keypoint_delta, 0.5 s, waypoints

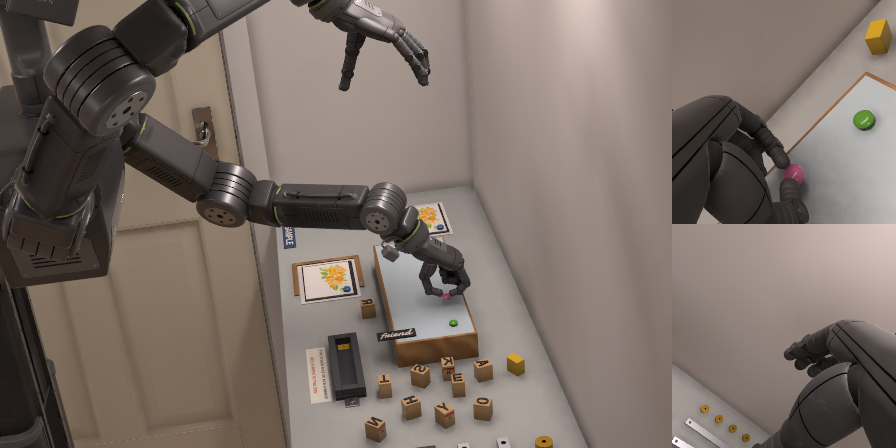R 5 514 1367, 0 100 0, 100 0 7, 81, tips 13 -10 103, 18 89 104, 3 90 105, -11 90 102, -24 88 86. L 83 1048 1682, 0 100 0, -100 0 4, 4, tips 14 -26 90, 16 -49 92, 5 -37 56, -9 -35 50, -18 -34 45. Base. Camera 1114, -5 46 88, 99 11 0

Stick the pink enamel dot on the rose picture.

R500500500500500500500500500 L462492536505499500496499500t500497498i500503498m500500501r500500500l500500500
